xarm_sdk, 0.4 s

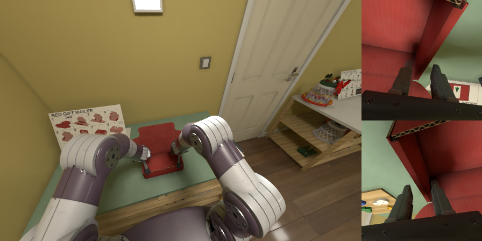R 469 -119 73, 50 -11 -86, 10 99 -6, 36. L 477 110 72, 51 12 -85, -12 99 7, 36. Base. Camera 23 -20 725, 73 -18 -66, -24 -97 0
right.set_servo_cartesian([468.6, -119.1, 72.8, -175.7, 30.2, 176.3])
right.set_gripper_position(329)
left.set_servo_cartesian([477.2, 110.2, 72.0, 175.1, 31.1, -175.9])
left.set_gripper_position(327)
base.move(0.0, 0.0, 0.0)

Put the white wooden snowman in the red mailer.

right.set_servo_cartesian([465.8, -133.6, 98.4, -175.3, 17.0, 176.5])
left.set_servo_cartesian([466.5, 120.8, 97.7, 175.0, 16.9, -175.8])
base.move(0.0, -0.1, 0.0)
